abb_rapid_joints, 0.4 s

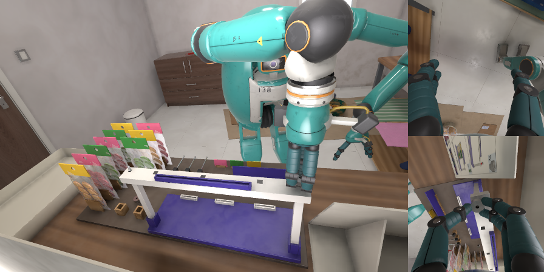R joints 106 24 -74 32 93 -96 55, 631 -96 1018, 0 -2 -100, 91 -42 1, 13, tips 0 -15 145, 12 17 146, -12 13 146. L joints 26 75 -91 116 -161 42 -7, 117 364 589, 0 0 -100, -1 -100 0, 126, tips 0 75 145, 12 -74 147, -12 -74 147. Torso joints 472. Base. Camera 909 -218 1298, -85 -10 -52, -1 98 -18
T_ROB_R: MoveAbsJ [105.9,24.0,-73.8,32.0,92.6,-95.7,54.9], vmax, fine, tool0;
T_ROB_R: g_MoveTo 13.2;
T_ROB_R: Set_thumb [0.0,-15.5,145.0];
T_ROB_R: Set_index [11.5,17.2,146.2];
T_ROB_R: Set_middle [-11.5,12.5,146.1];
T_ROB_L: MoveAbsJ [25.7,75.4,-91.4,116.3,-161.4,42.0,-6.5], vmax, fine, tool0;
T_ROB_L: g_MoveTo 126.1;
T_ROB_L: Set_thumb [0.0,75.1,145.4];
T_ROB_L: Set_index [11.5,-74.1,146.5];
T_ROB_L: Set_middle [-11.5,-74.1,146.5];
Set_torso [472.5];
Set_base [0.0,0.0,0.0];

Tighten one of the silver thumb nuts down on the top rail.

T_ROB_R: MoveAbsJ [106.5,22.2,-75.2,28.2,94.1,-95.7,103.6], vmax, fine, tool0;
T_ROB_R: g_MoveTo 0.0;
T_ROB_R: Set_thumb [0.0,-0.1,138.5];
T_ROB_R: Set_index [11.5,3.9,141.7];
T_ROB_R: Set_middle [-11.5,1.5,141.9];
T_ROB_L: MoveAbsJ [25.7,75.2,-91.5,116.1,-161.3,41.9,-6.6], vmax, fine, tool0;
